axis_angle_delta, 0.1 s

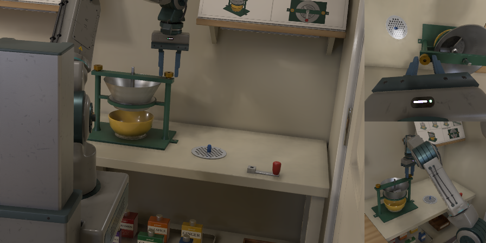R 635 -164 1040, 0 0 -100, -5 100 0, 35. Camera -1149 -338 1468, 95 7 -31, 9 -99 6

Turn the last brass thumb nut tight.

position: 0.0 -0.1 0.0; rotation: 0.00 0.00 1.00 28.6
